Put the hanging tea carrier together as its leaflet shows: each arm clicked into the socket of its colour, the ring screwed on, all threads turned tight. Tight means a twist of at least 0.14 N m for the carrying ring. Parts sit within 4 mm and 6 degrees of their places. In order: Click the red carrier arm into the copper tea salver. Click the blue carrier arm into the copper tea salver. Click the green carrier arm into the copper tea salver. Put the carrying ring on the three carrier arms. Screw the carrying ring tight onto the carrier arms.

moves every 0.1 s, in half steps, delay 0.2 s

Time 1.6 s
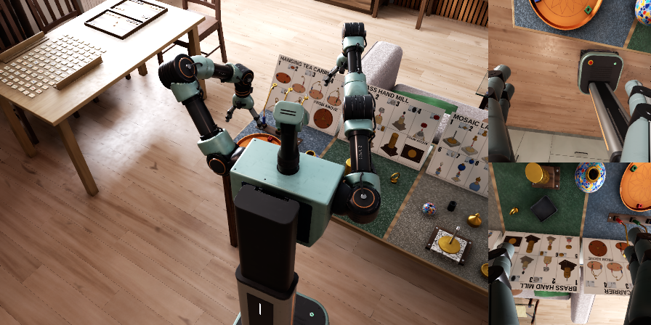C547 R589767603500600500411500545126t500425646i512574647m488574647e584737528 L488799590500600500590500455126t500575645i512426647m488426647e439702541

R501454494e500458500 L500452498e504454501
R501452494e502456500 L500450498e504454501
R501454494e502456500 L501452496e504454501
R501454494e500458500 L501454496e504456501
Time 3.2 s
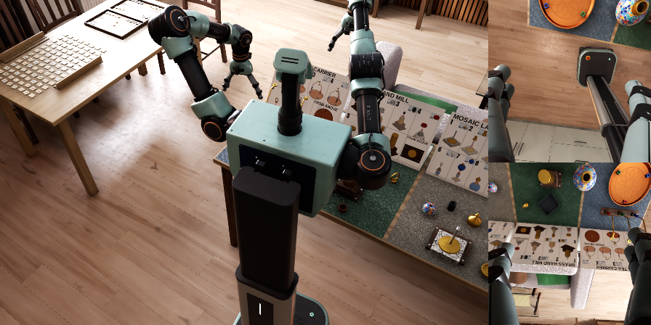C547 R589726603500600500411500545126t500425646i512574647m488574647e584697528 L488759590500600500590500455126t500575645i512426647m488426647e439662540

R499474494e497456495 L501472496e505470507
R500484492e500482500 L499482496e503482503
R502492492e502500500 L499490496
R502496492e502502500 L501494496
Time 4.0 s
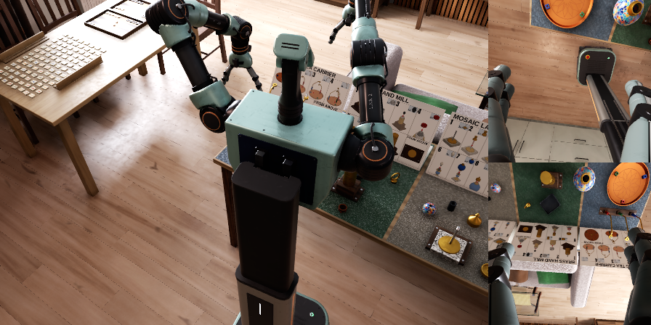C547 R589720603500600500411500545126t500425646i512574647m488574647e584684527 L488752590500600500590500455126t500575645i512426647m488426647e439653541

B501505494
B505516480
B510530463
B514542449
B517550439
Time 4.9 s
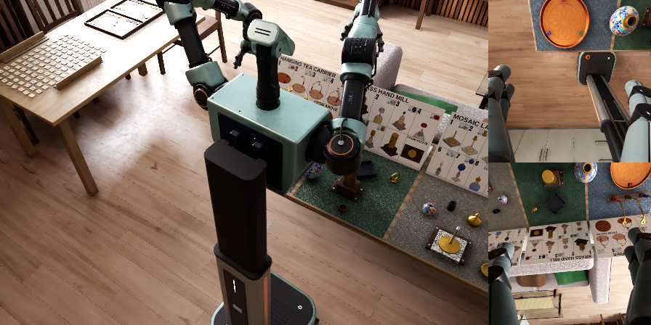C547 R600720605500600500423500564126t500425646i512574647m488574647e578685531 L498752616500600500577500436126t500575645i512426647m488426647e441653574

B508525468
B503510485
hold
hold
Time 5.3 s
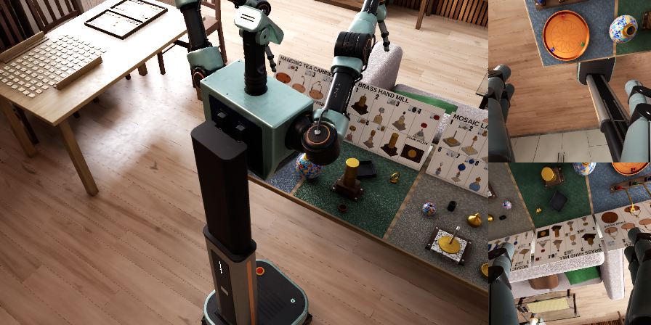C547 R606720607500600499431500573126t500425646i512574647m488574647e575684535 L507753628500600499569500427126t500575645i512426647m488426647e445652596

hold
hold
hold
hold
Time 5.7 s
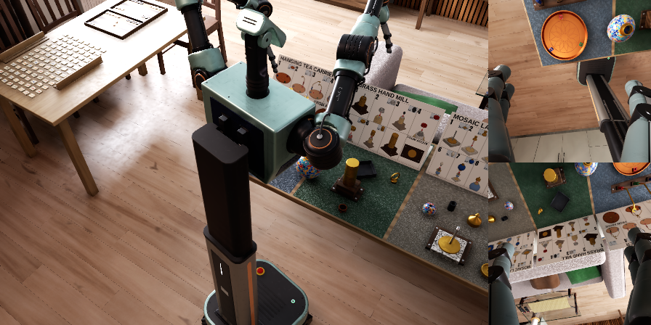C547 R607719603500600500431500573126t500425646i512574647m488574647e575684534 L507752625500600500569500427126t500575645i512426647m488426647e445653597

hold
hold
hold
R497498487
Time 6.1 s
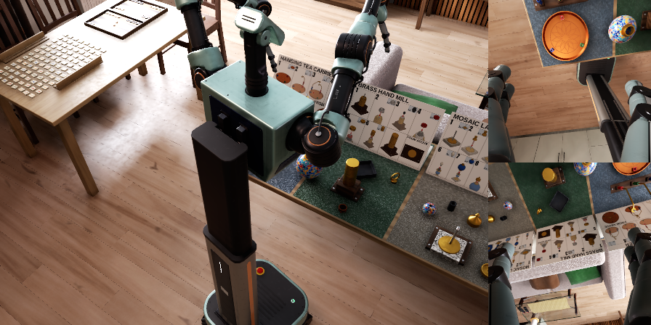C547 R606720605500600499431500573126t500425646i512574647m488574647e575684535 L507753628500600499569500427126t500575645i512426647m488426647e445653598

R495504495502500502500
R491516504503504507500
R487534511503508515500
R482548516505512524500
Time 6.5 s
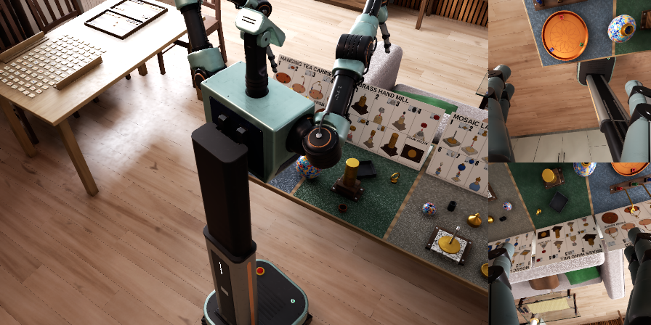C547 R606720605499600500432499573126t500425646i512574647m488574647e575684534 L507752626500600500569500427126t500575645i512426647m488426647e444653598

R476560517507516532500 L501498496
R469568520508520539500e521554505
R461574518506524545500e526570510
R455576518503528548500e525582506
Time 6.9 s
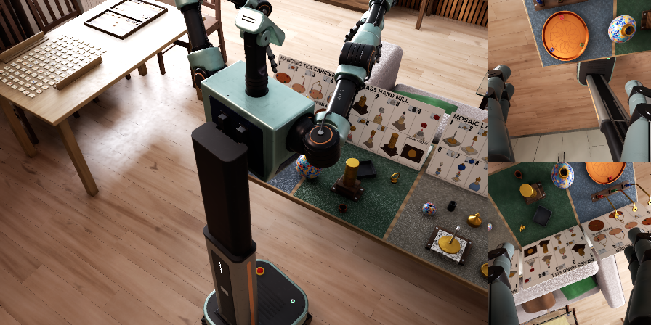C547 R602730609483598504439486578126t500425646i512574647m488574647e579693537 L507752627500600500569500427126t500575645i512426647m488426647e445653598

R455572516501528551500e522586501
R457566511499528551500 Le508498502
R460560505497526551500
R463552500495524548500
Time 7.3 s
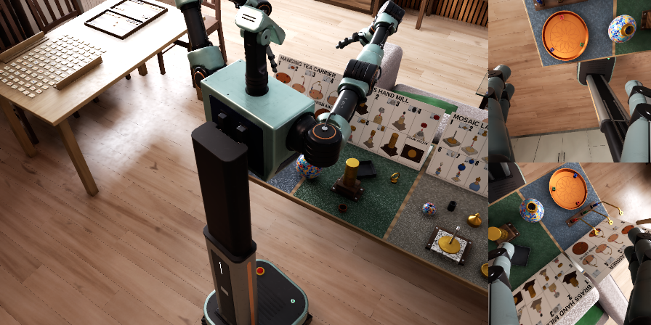C547 R591747616448584514468465588126t500425646i512574647m488574647e584710538 L507752627500600500569500427126t500575645i512426647m488426647e444652598

R468538497494522544500
R475530492494516536500
R481520492494512525500
R485514493496508518500
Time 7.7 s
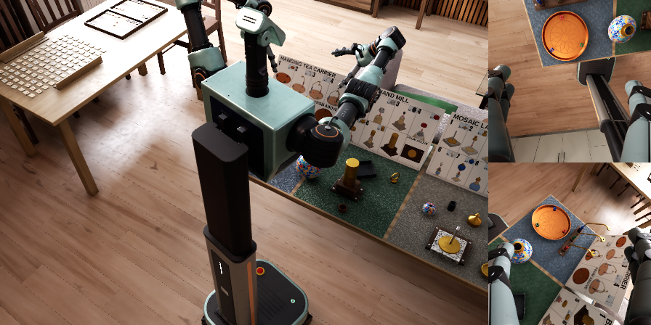C547 R583758617425563522496464593126t500425646i512574647m488574647e586728536 L507752627500600500569500427126t500575645i512426647m488426647e444653598

R491506494498504510500
hold
hold
hold
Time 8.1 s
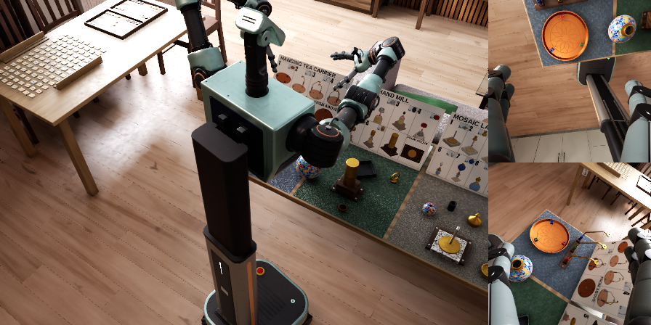C547 R581760617420555524505467594126t500425646i512574647m488574647e586734535 L507752627500600500569500427126t500575645i512426647m488426647e444653598

hold
L505502495497498495500t500497500i500504500m500504500
L516508493494494488500t500488500i500512500m500512500
L529516490489490477500t500488500i500512500m500512500
L540522487485486468500t500490500i500511500m500511500
L546522486482480463500t500493500i500511500m500511500
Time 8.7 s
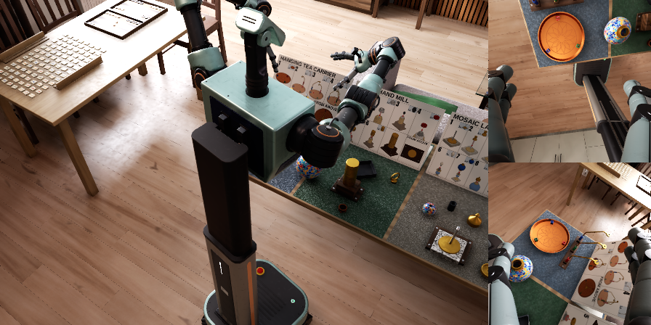C547 R581760617420555524505467594126t500425646i512574647m488574647e586734535 L509753626504600498570495429123t500571646i512431647m488431647e443655599

R497498493 L551520485478478460500t500494500i500511500m500511500
L551514485476476462500t500494500i500511500m500511500
L551510485474474461500t500494500i500511500m500511500
L550504489474474461500t500493500i500511500m500511500
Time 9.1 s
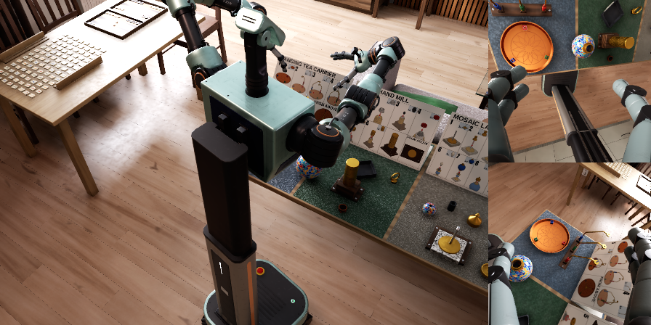C547 R581760617420555524505467594126t500425646i512574647m488574647e586734535 L520758624531594486574467441097t500559646i512445647m488445647e434666608

L549502491474472461500t500492500i500511500m500511500
L546498496472470461500t500491500i500512500m500512500
L542494497470470462500t500491500i500512500m500512500
L536490502468468462500t500491500i500512500m500512500
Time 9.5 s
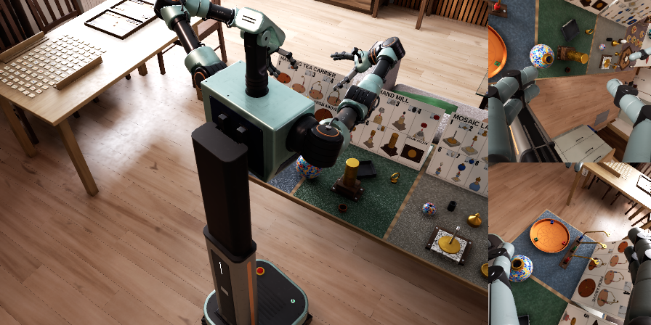C547 R581760617420555524505467594126t500425646i512574647m488574647e586734535 L532760622559577478570437466076t500551646i512458647m488458647e426683615

L534490506469468464500t500491500i500505500m500505500
L529488507467466464500t500489500i500506500m500506500
L524488512465466465500t500488500e479588495
L517488516464466467500t500499499i500502499m500502499e480600489
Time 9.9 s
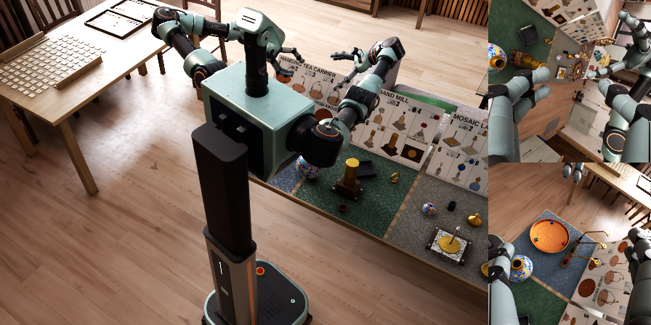C547 R581760617420555524505467594126t500425646i512574647m488574647e586734535 L541758624583552480553415499053t500541646i512470647m488470647e419703618

L512490519466468470500t500489497i500510497m500510497e479624475
L509490523464468469500t500497499i500501499m500501499e484624470
L504492526464466469500t500483496i500511498m500511498e493602468
L500498527462466471500t500500501i500496501m500496501e496594462
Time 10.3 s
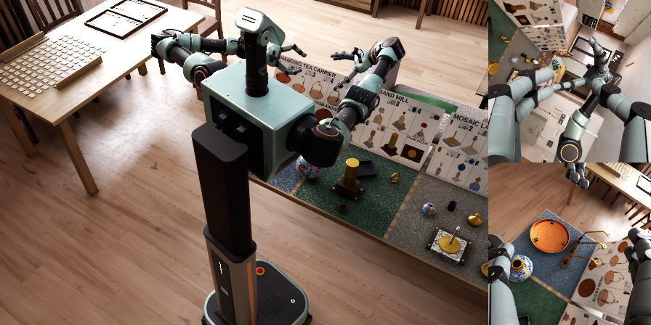C547 R581760617420555524505467594126t500425646i512574647m488574647e586734535 L546755628596525492526409533041t500533645i512475646m488475646e414726615

L494502525461468473500t500501501e499590459
L489504528460466470500
L485508529460466470500i500497501m500497501
L483516529461468475500
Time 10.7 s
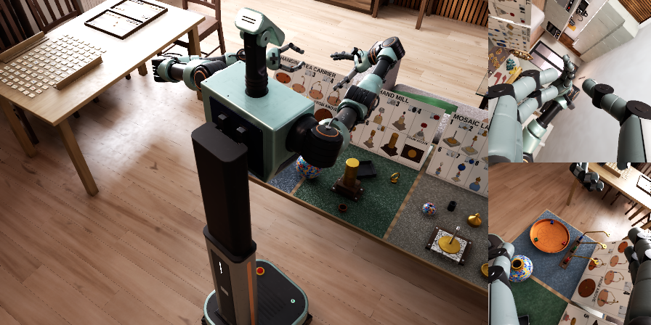C547 R581760617420555524505467594126t500425646i512574647m488574647e586734535 L547755636599504513496421561031t500525645i512477646m488477646e412747607

L479522528461468475500
L476524525460468477500
L474528523460468477500
L473534519460468477500
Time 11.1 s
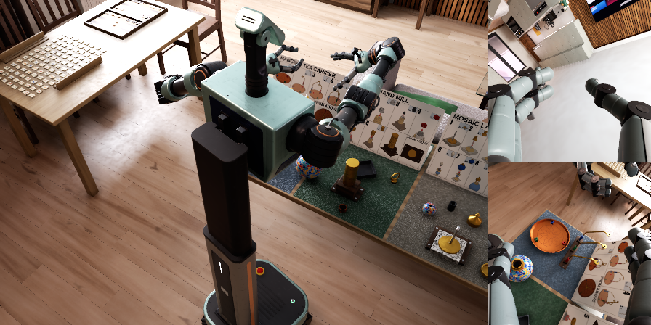C547 R581760617420555524505467594126t500425646i512574647m488574647e586734535 L544758643592492537464446576036t500527645i512474647m488474647e415765595

L470538516460470477500
L471540512464472477500
L469544509464470479500
L470544504464472479500
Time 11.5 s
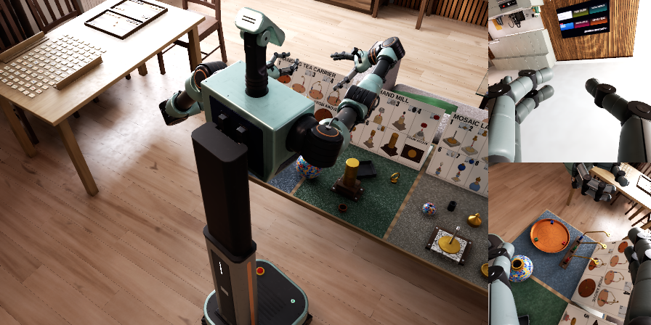C547 R581760617420555524505467594126t500425646i512574647m488574647e586734535 L538766649579491561439479576036t500527645i512474647m488474647e419777581

L475542501467476482500
L482534498474482486500
L489520495483488492500
L493508496493494496500
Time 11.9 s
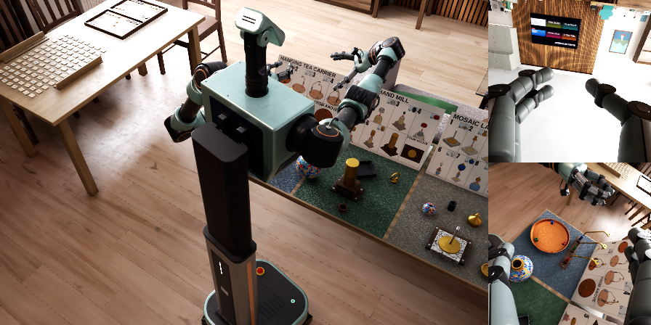C547 R581760617420555524505467594126t500425646i512574647m488574647e586734535 L532776651564499577423509564036t500527645i512474647m488474647e425786567

hold
hold
L498498498
hold
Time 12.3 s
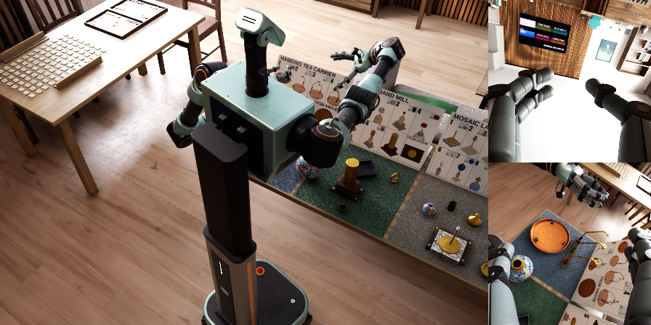C547 R581760617420555524505467594126t500425646i512574647m488574647e586734535 L530779651560502580421517558036t500527645i512474647m488474647e427788563

hold
L503506497495498503500
L505520495488498506500
L512542491475498509500
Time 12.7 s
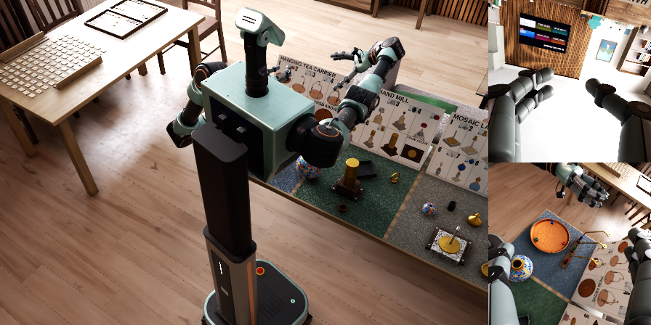C547 R581760617420555524505467594126t500425646i512574647m488574647e586734535 L530779651559503580420517558036t500527645i512474647m488474647e427788563

L519564488464498512500
L528580486456498515500
L532594485448496519500
L532598485446494521500
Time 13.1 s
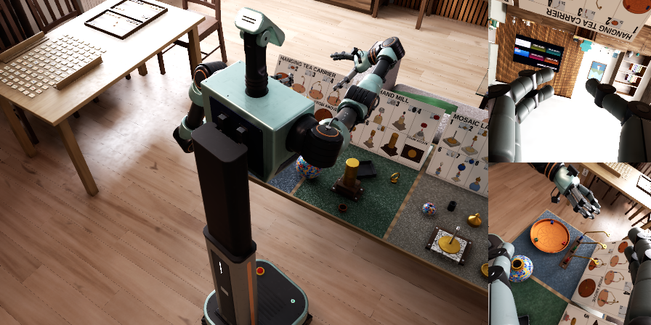C547 R581760617420555524505467594126t500425646i512574647m488574647e586734535 L533791650557524579418523552036t500527645i512474647m488474647e434791560

L532598487446492521500
L531598489448490523500
L529598488448488523500
L531600489447488525500
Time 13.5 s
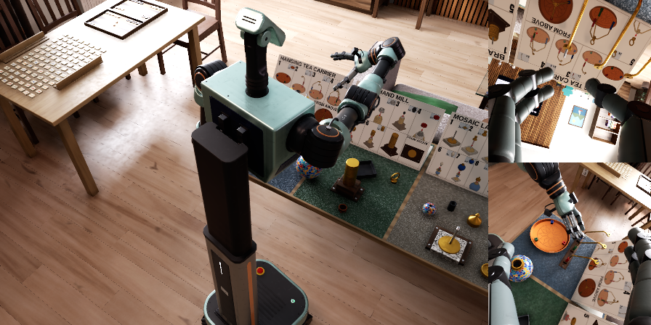C547 R581760617420555524505467594126t500425646i512574647m488574647e586734535 L540814647546561565412528537036t500527645i512474647m488474647e451796558

L531600491449486525500
L528596496453486524500
L522592501456486523500
L503584513460484522500
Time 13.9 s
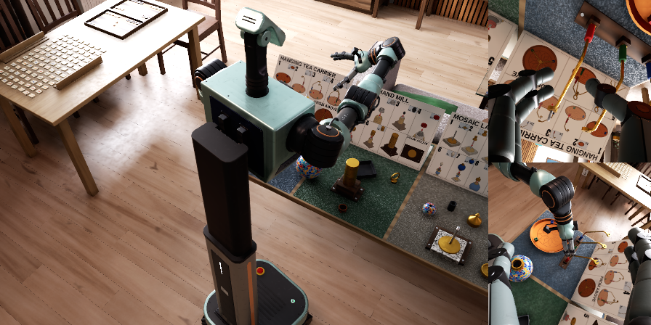C547 R581760617420555524505467594126t500425646i512574647m488574647e586734535 L547838645527588539404522518036t500527645i512474647m488474647e471796566

L484576527465484519500
L477558528477488511500
L484538517489494504500
L493520503496498501500
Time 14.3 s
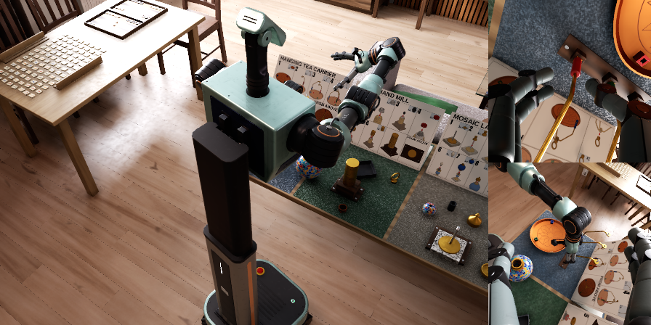C547 R581760617420555524505467594126t500425646i512574647m488574647e586734535 L547856648510598515401510503036t500527645i512474647m488474647e484790581

hold
L499496496
hold
hold
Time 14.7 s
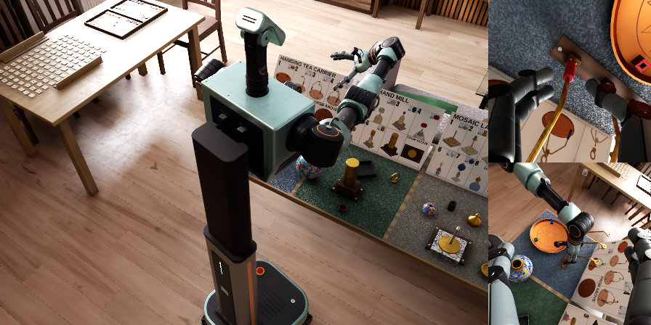C547 R581760617420555524505467594126t500425646i512574647m488574647e586734535 L545860650509599511400509500036t500527645i512474647m488474647e486787585

hold
hold
L498496498
hold
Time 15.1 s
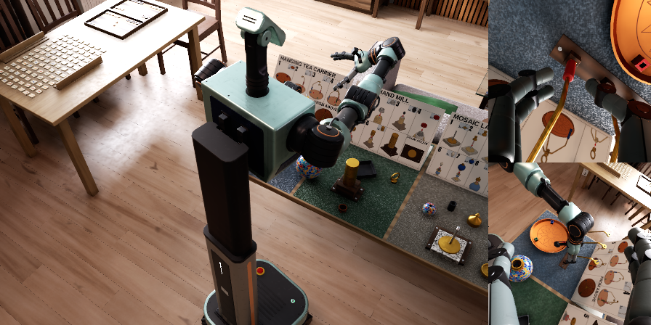C547 R581760617420555524505467594126t500425646i512574647m488574647e586734535 L545860650509599512400509501036t500527645i512474647m488474647e486788585

hold
L500512500498500502500t500499500i500502500m500502500
L501528504t500496500i500505500m500505500
L503532507496502499500i500505500m500505500
L501530504496502501500t500496500i500505500m500505500
